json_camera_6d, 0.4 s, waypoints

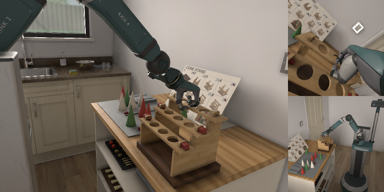R 168 52 758, 13 91 38, 92 -26 31, 0, tips 17 35 106, 19 55 108, 7 45 63. Base. Camera 473, 4 -95 -31
{"arm": {"position": [0.168, 0.052, 0.758], "rotation": [-0.379, -0.311, 0.872, 0.916, -0.258, 0.306], "gripper": 0.000, "thumb": [0.017, 0.035, 0.106], "index": [0.019, 0.055, 0.108], "middle": [0.007, 0.045, 0.063]}, "base": [0.000, 0.000, 0.000]}

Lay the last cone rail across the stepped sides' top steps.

{"arm": {"position": [0.168, 0.053, 0.758], "rotation": [-0.379, -0.312, 0.871, 0.916, -0.258, 0.307], "gripper": 0.012, "thumb": [0.018, 0.027, 0.106], "index": [0.018, 0.066, 0.107], "middle": [0.006, 0.044, 0.070]}, "base": [0.000, 0.000, 0.000]}
